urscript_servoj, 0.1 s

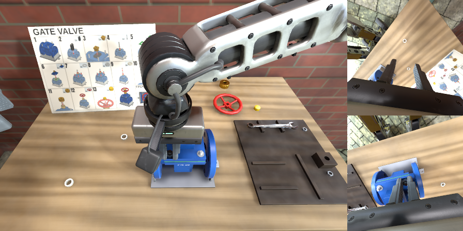R joints 106 13 -102 118 -80 75 -76, 291 8 158, 0 0 -100, 2 100 0, 12. L joints 145 73 -122 129 -65 97 -7, 301 284 274, 0 0 -100, 87 50 0, 43. Torso joints 354. Base. Head 0 49. Camera 118 0 476, 66 0 -75, 0 -100 0
servoj([1.8488, 0.2215, -1.7821, 2.0670, -1.3959, 1.3156, -1.3305]) # right
rq_move(227) # right
servoj([2.5375, 1.2742, -2.1359, 2.2595, -1.1412, 1.6960, -0.1153]) # left
rq_move(156) # left
set_torso([0.354])
set_base([0.000, 0.000, 0.0000])
set_head([0.0001, 0.8491])

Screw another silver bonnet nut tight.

servoj([1.8740, 0.2098, -1.8035, 2.0583, -1.3776, 1.2895, -0.8439]) # right
rq_move(239) # right
